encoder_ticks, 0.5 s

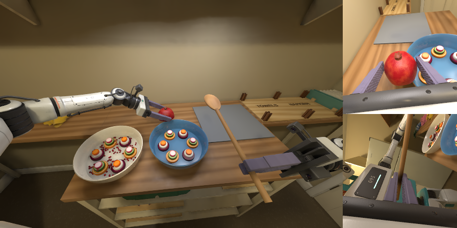R joints 48 63 -56 104 -18 78 -9, 329 -117 1079, -39 92 0, 15 6 -99, 11. L joints 84 52 -98 78 -38 37 -66, 633 178 950, 42 -73 -54, -87 -50 0, 88. Torso joints 356. Base. Head 15 38. Camera 153 22 1338, 76 20 -61, 26 -97 0
2593,2768,1415,3227,1844,2934,1941,11,3004,2645,936,2932,1612,2471,1293,88,356,0,0,2048,2217,2478

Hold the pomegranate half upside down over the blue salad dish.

2595,2770,1417,3230,1846,2933,1944,0,2995,2553,956,2856,1628,2537,1247,85,354,0,0,2048,2215,2478
